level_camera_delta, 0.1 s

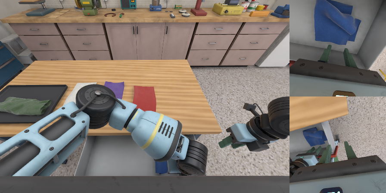R 316 434 141, -14 99 0, 99 14 0, 41. L 138 559 79, 0 100 0, 100 0 -1, 40. Base. Head 0 49. Camera 1355, 0 75 66, 100 0 0

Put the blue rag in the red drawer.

R500500500 L501507502 B500500500
